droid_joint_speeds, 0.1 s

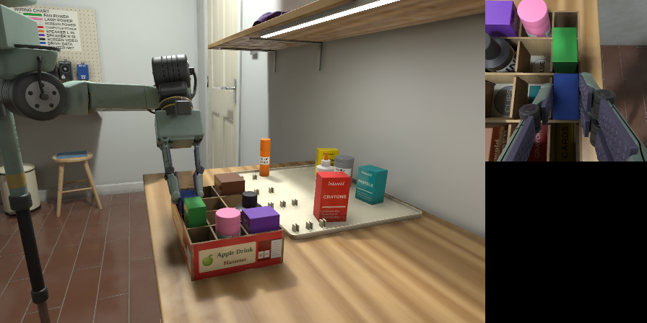R joints -36 86 78 133 92 67 -12, 541 -312 889, 4 -57 -82, -100 -7 0, 28. Torso joints 617. Base. Camera 495 -831 1082, 26 93 -26, 96 -27 2

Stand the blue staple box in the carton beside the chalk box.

[0.02, 0.02, -0.02, -0.02, -0.05, 0.03, 0.00, 0.65, 0.000, 0.000, 0.000, 0.00]
